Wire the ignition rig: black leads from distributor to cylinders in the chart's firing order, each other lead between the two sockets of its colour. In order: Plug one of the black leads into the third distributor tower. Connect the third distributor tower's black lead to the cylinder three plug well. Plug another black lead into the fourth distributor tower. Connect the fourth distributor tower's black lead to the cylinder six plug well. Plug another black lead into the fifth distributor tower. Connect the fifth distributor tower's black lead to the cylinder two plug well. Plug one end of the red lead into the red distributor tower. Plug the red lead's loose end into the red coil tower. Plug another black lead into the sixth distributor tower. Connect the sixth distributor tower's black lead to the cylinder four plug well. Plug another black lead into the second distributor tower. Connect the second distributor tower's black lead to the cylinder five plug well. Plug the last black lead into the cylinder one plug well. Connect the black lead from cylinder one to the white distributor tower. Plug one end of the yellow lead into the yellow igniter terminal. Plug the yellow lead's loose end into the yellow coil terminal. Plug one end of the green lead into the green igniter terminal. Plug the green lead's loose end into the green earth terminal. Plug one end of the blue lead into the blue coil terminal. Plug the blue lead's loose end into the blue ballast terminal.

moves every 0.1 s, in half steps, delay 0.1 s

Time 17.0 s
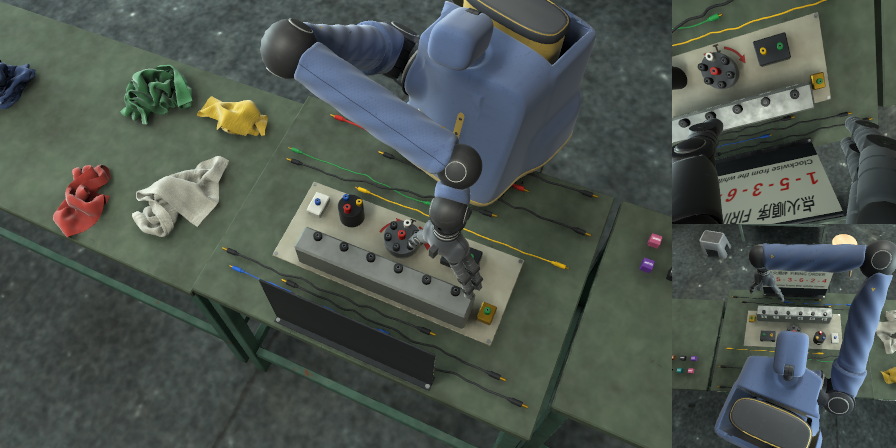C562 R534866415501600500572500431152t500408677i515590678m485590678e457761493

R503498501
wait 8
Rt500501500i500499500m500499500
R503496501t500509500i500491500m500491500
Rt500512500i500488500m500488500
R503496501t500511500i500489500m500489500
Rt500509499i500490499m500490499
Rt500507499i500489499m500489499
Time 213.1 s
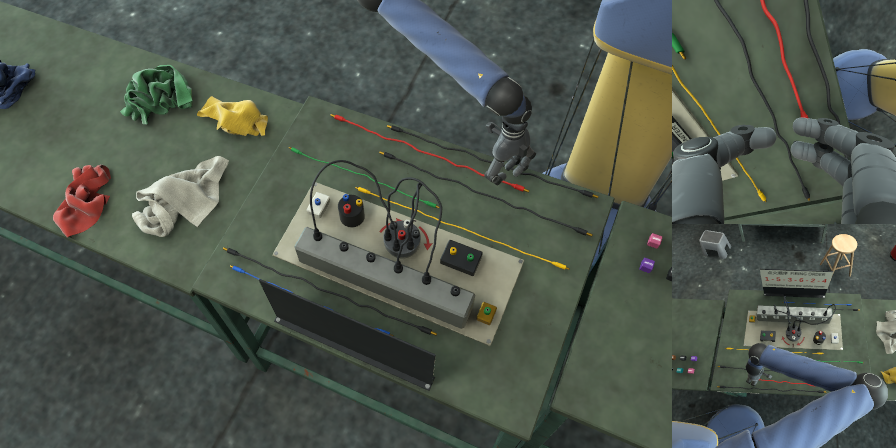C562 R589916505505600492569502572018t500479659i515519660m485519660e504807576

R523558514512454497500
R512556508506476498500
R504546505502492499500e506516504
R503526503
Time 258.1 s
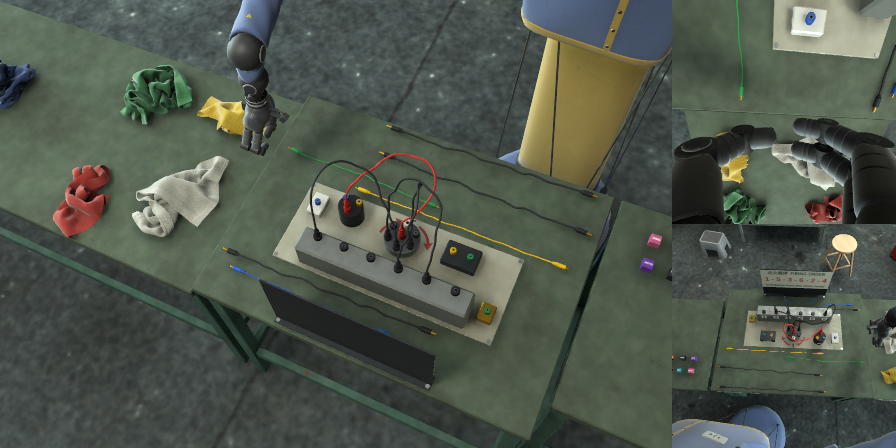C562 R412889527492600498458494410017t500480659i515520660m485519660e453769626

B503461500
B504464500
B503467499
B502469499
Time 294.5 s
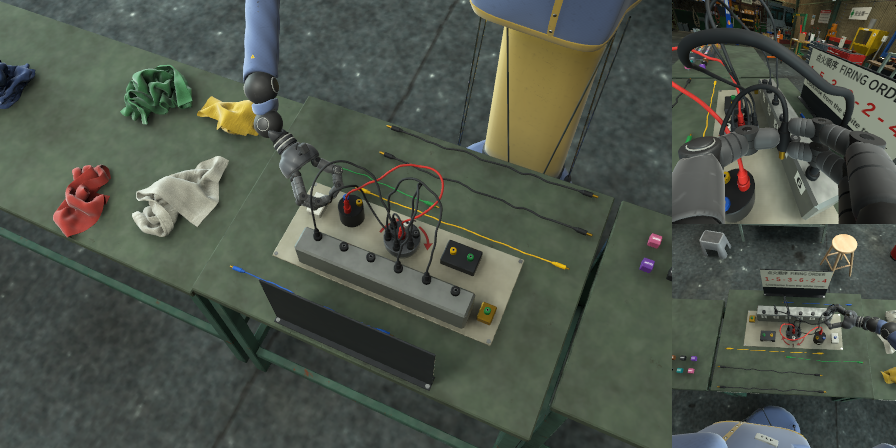C562 R468883467563528427426493433007t500484658i515513660m485514660e430812630

R573530415477504477500e538608425
R575532416487502486500e536588422
R570534425e532566426
R559534438e525546437
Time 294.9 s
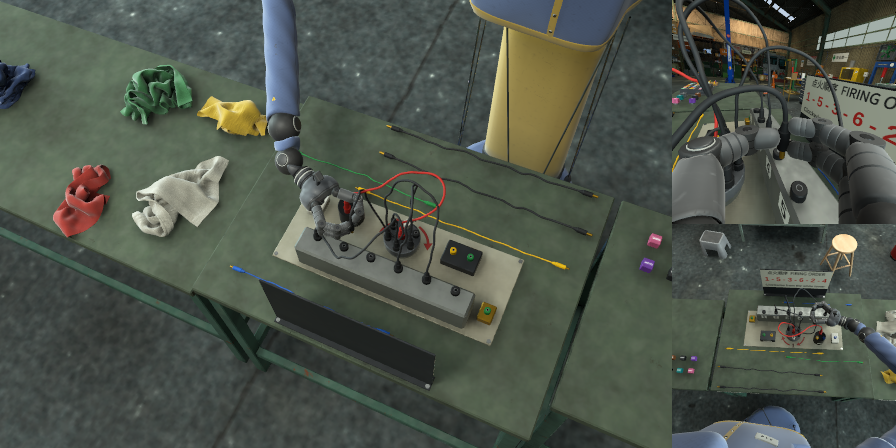C562 R482889449565507424424496435007t500484658i515513660m485514661e437830615

R544526455
R528514473
R513504490
hold
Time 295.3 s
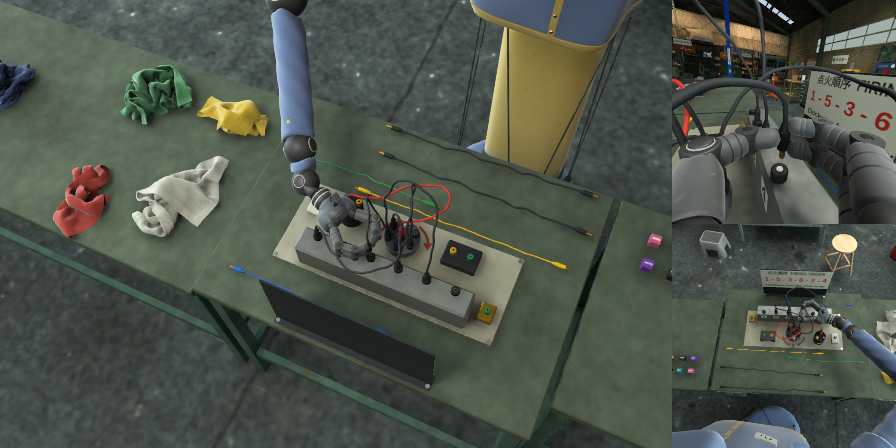C562 R490894440565506424424496435007t500484658i515513660m485515661e440834608

hold
hold
hold
hold
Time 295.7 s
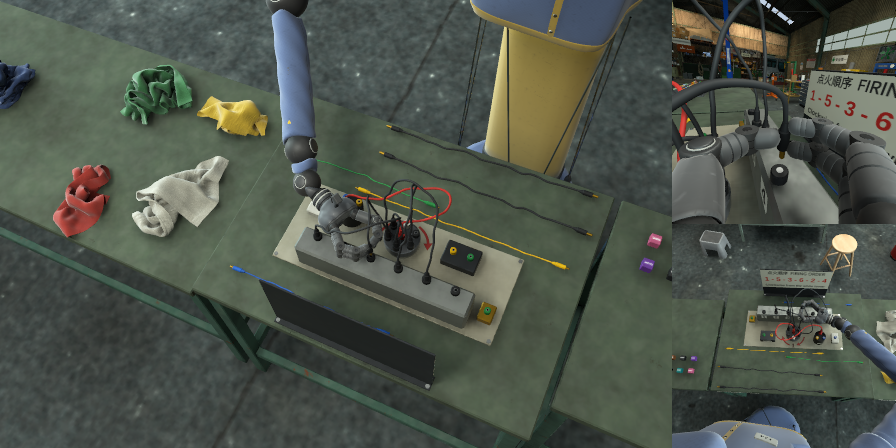C562 R490894440565506424424496435007t500484658i515513660m485515661e440834608

hold
hold
hold
hold
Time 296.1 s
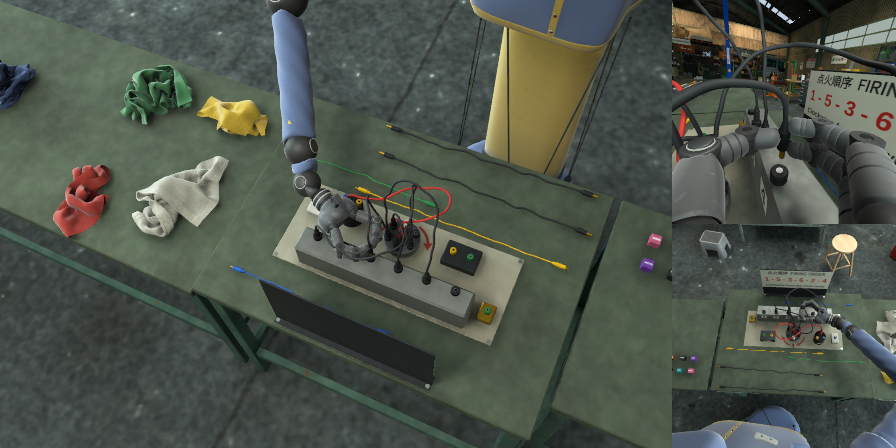C562 R490894440565506424424496435007t500484658i515513660m485515661e440834608

hold
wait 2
R503498501
R502502504501500502500
R500504504
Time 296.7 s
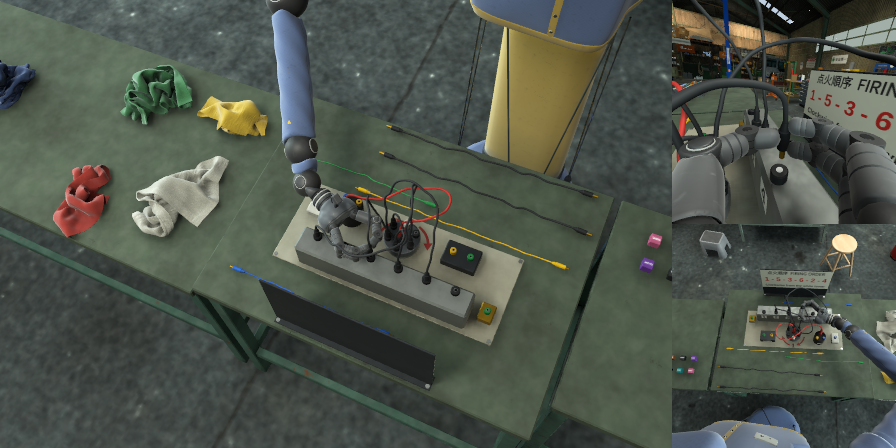C562 R490895440565507424424496435007t500484658i515513660m485514661e440834608

R500504504502500504500
R501504506
R501504506
R502506506503500501500
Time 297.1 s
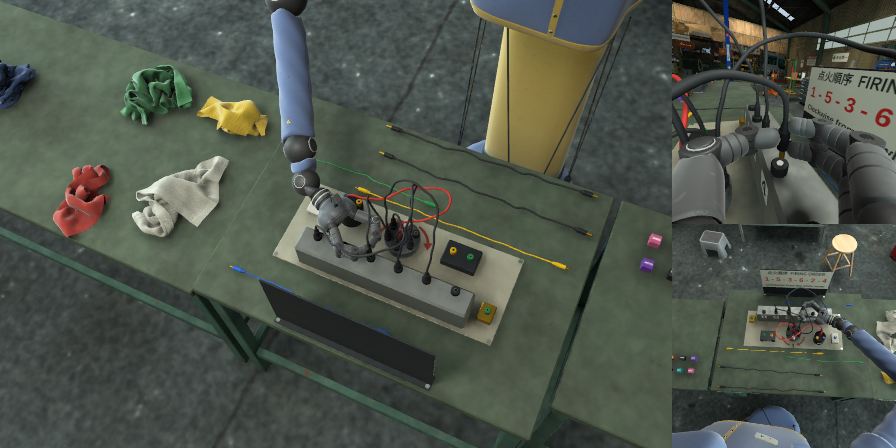C562 R489897441565508424424495435007t500484658i515513660m485514661e439834609

R502504504503500503500
R502502504
R504502500
R507502497
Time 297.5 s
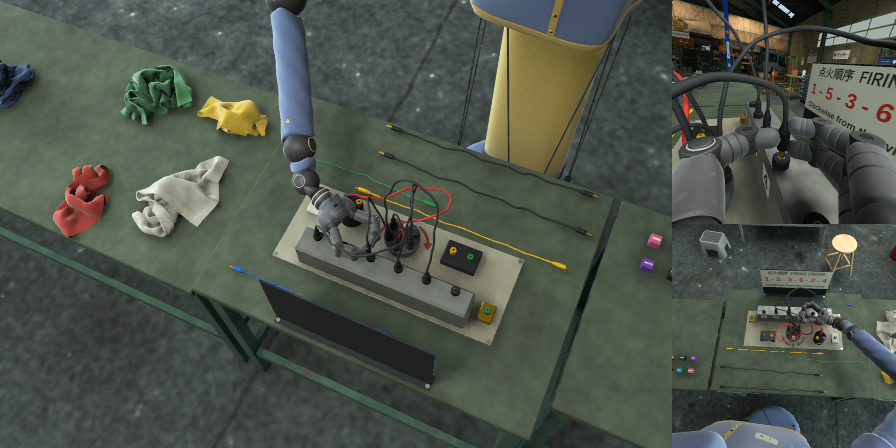C562 R489898442565510424424495435007t500484658i515513660m485514661e439834609

R507502495
R505502496
R506502498
R507502497
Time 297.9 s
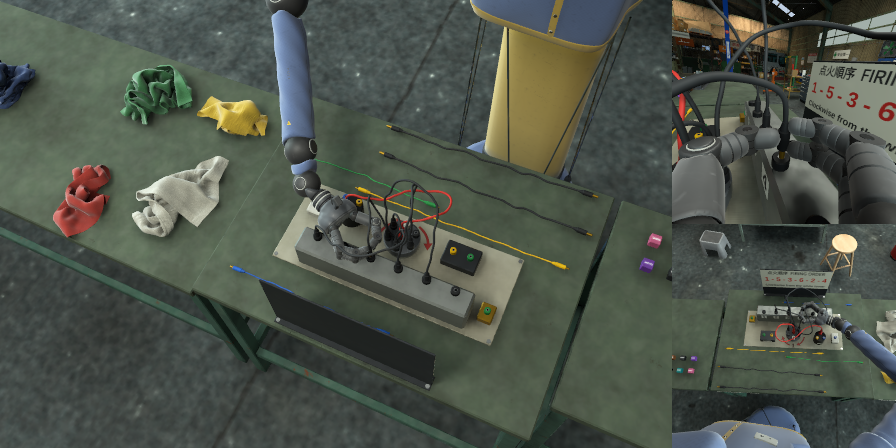C562 R490899441565510424424495435007t500484658i515513660m485514661e440834607

R507502497
R507500497
R503496501
hold
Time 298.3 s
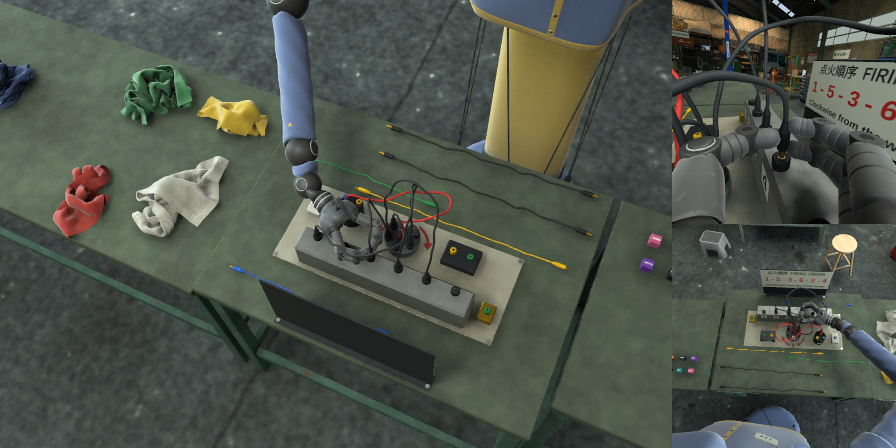C562 R490900440565510424424495435007t500484658i515514661m485514661e440835607

hold
hold
hold
hold
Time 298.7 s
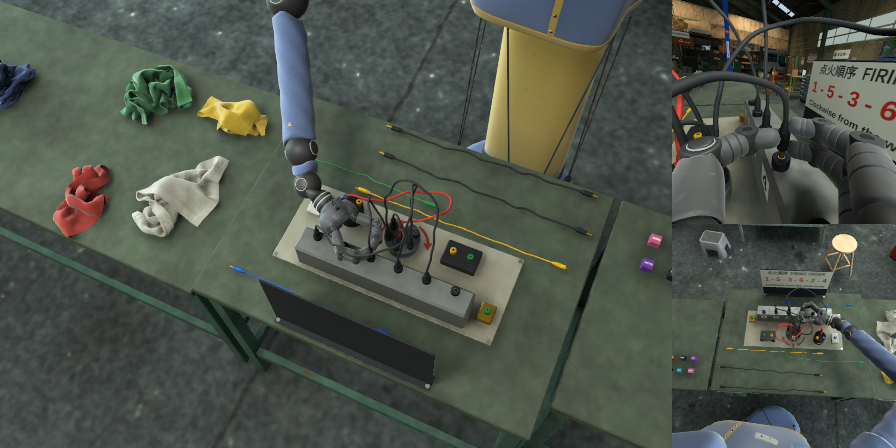C562 R490899440565510424424495435007t500484658i515514661m485514661e440835607

hold
R504498500
R505500502
R505502502
R504504500
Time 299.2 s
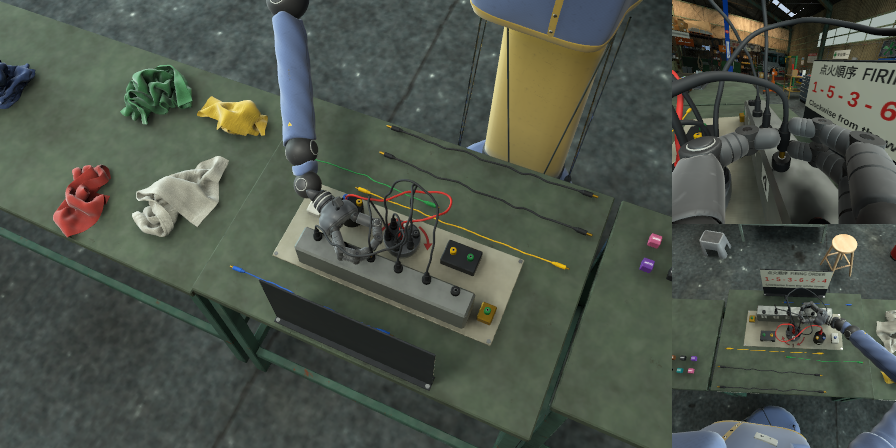C562 R490900440565510424424495435007t500484658i515514661m485515661e440835607

R504506500
R504508500
R504510500
R504512500
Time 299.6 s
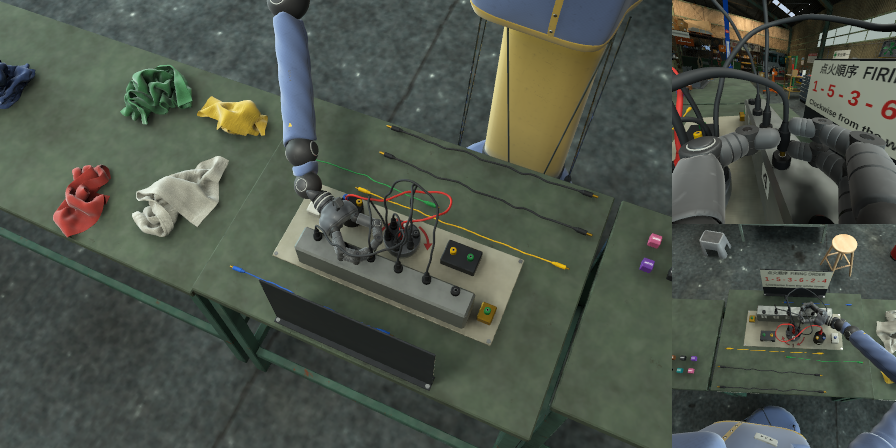C562 R490901440565510424424495435007t500485658i515514661m485515661e441836607

R503508501
R503506503
hold
hold
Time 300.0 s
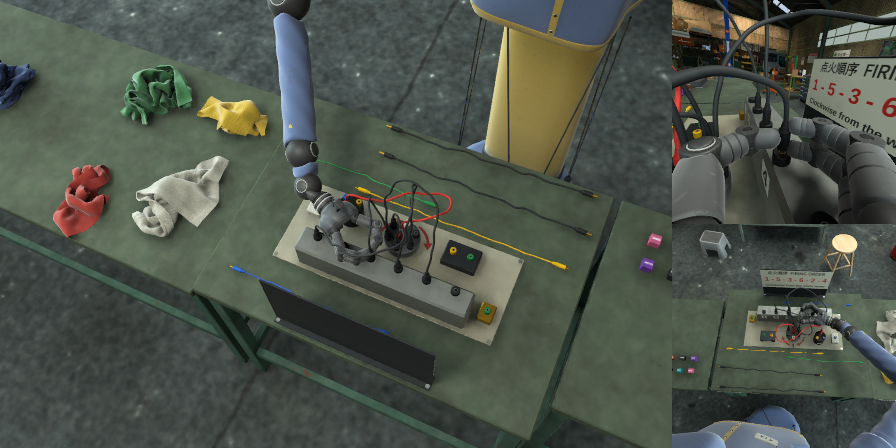C562 R490902440565510424424495435007t500485657i515514661m485515661e441836606

R503498501
hold
R504498500
hold
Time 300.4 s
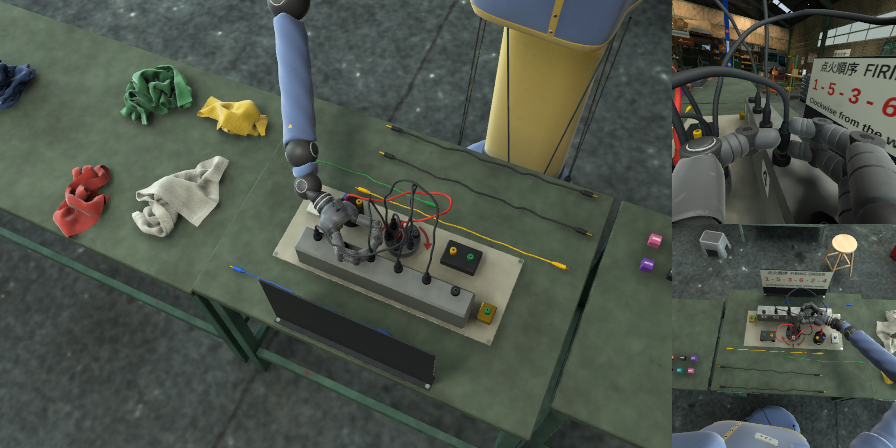C562 R490901440565510424424495435007t500485658i515514661m485515661e441836607

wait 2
Rt500507497m500492496
Rt500503498i500497497m500496497
R504496500t500498500i500502499m500501499
Rt500497501i500503499m500502499
Rt500497501i500503499m500502499
Rt500497502i500502500
R503496501t500499501
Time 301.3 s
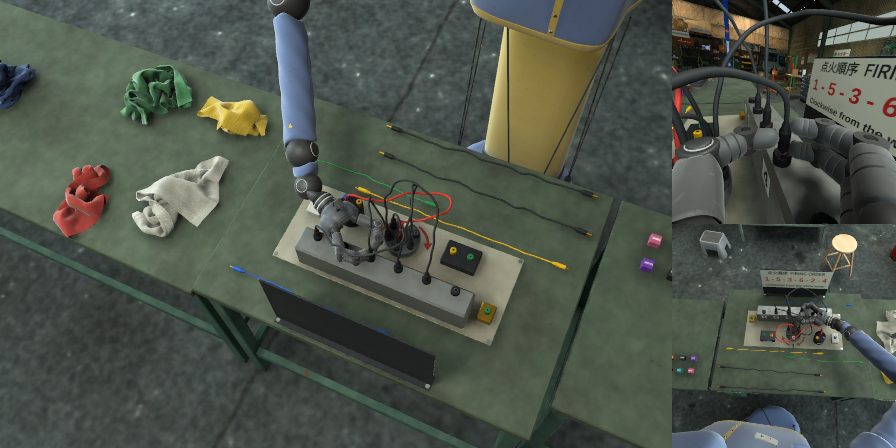C562 R490901440565510424424495435013t500482658i515517660m485517660e441836607

R503494501
R503492501
R504490498
R506488498t500502499i500499500m500499500
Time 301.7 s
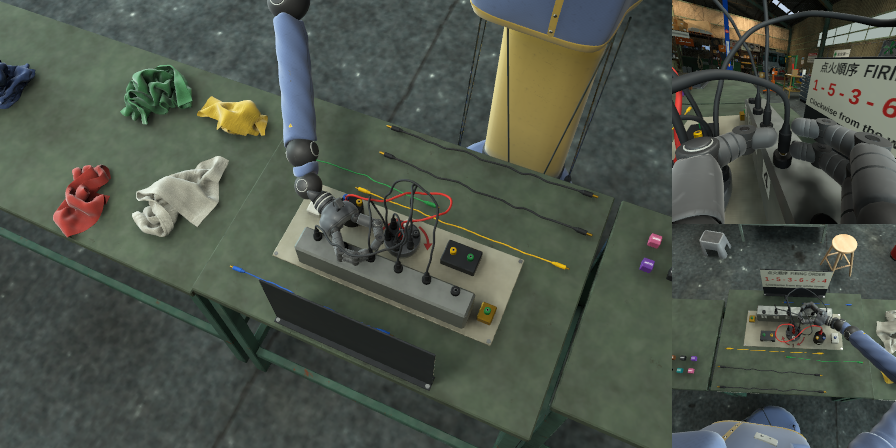C562 R490901440565510424424495435014t500481659i515518660m485518660e440836607

R506488499t500506497i500496498m500496498
R504490500t500510495i500493497m500493497
Rt500511494i500491496m500491496
Rt500512493i500491496m500489495
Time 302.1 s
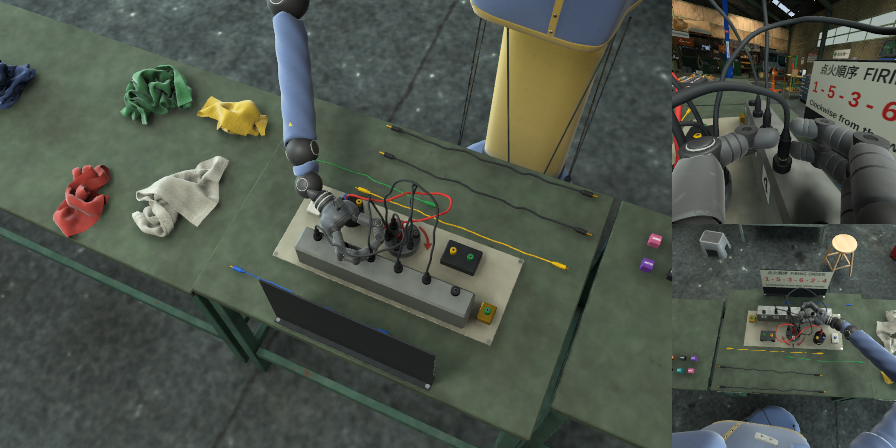C562 R491899440565510424424495435008t500485657i515514659m485517659e440835607

Rt500516491i500488494m500485493
Rt500516490i500487493m500485492
Rt500517489m500484492
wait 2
Rt500517490i500487493
hold
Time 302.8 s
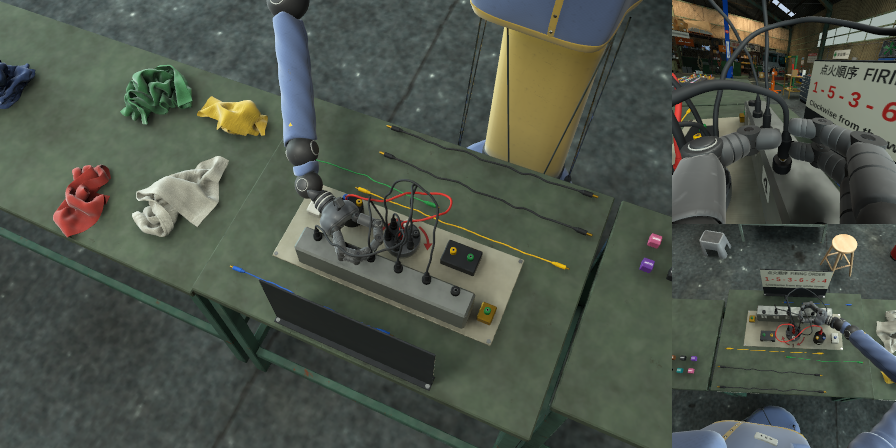C562 R491899440565510424424495435006t500486657i515513659m485516659e440835607

R503494501
R503492501
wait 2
R502502499
R501512497
R502520499
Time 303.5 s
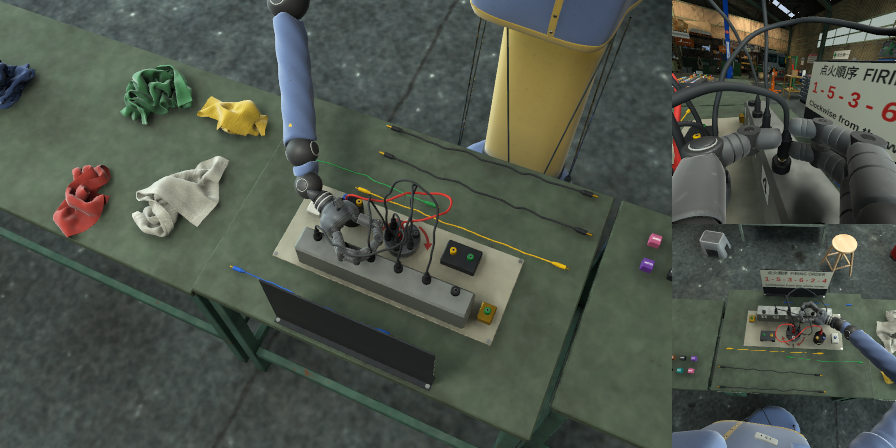C562 R491900440565510424424495435006t500486657i515514659m485516659e441836607

R503530501
R501536502
R501536502
R499530503
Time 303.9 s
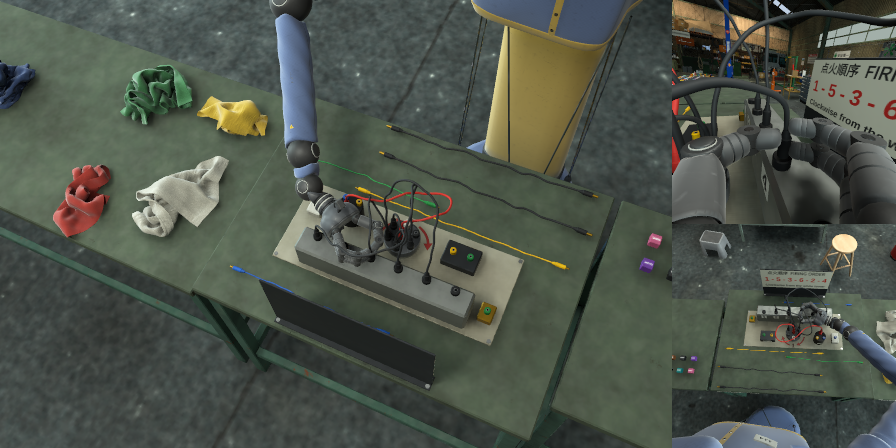C562 R491901439565510424425494435006t500486657i515514659m485515659e441837605

R499528503
R499516503
R499504503
R501502502
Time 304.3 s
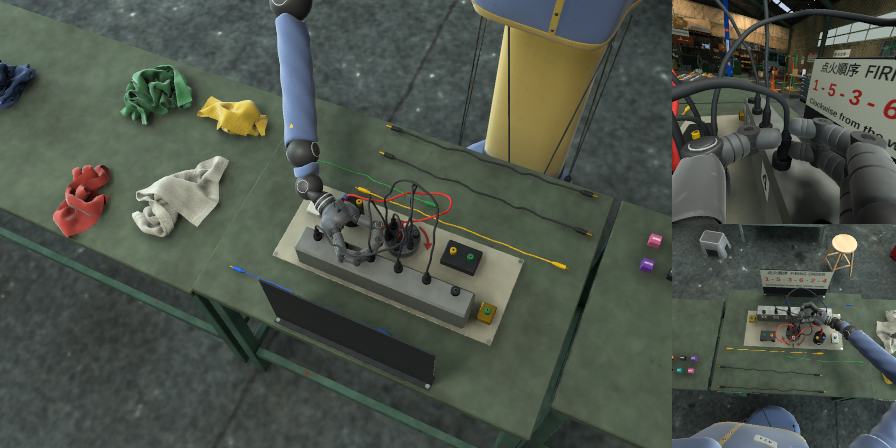C562 R491901440564511424424494435006t500486657i515513659m485515659e441837606

hold
hold
R501500502
R500498500
R500496500
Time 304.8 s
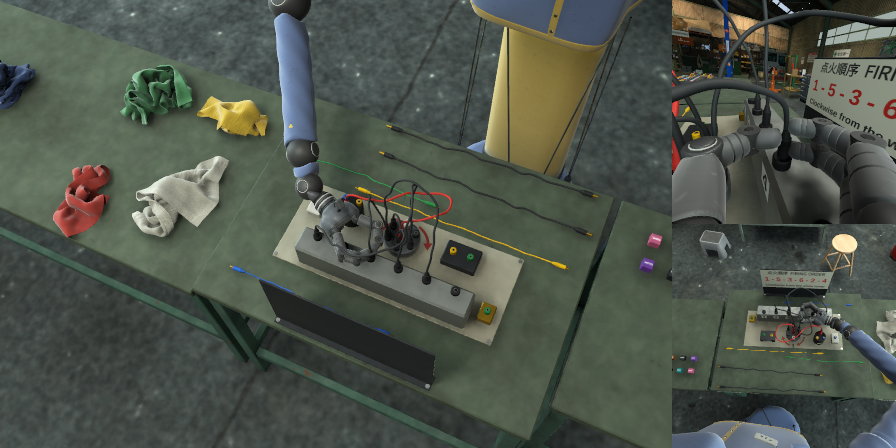C562 R491901440565510424424495435006t500486657i515513659m485515659e441837606

hold
hold
R500504500
R500512500e503504492
R501510502t500512493i500491495m500489495e501502493
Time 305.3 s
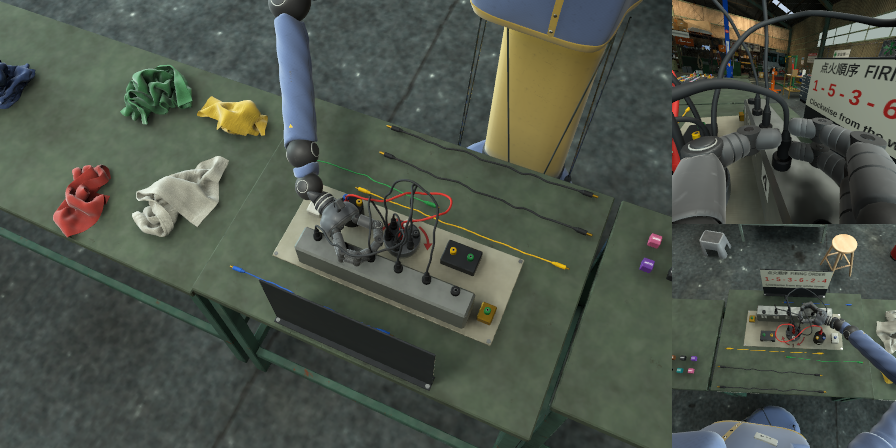C562 R491901440565510424424495435006t500486657i515513659m485515659e441837606

R500506500t500502498i500499499m500497499e503502497
R500506500t500494501i500505501m500503501e504504498
R499504503t500494501i500506501m500504501e502504499
R497500508t500494502i500506501e500502504
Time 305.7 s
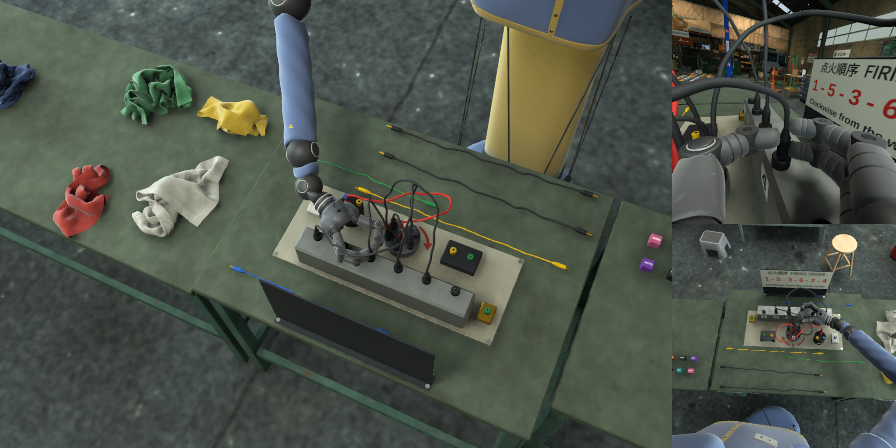C562 R490901439565510424424495435011t500482658i515516660m485517660e441836606

R494492516t500496501i500503500e497496512
R487488525t500499500e493490520
R481488528i500499500e492488523
R488492518t500501500
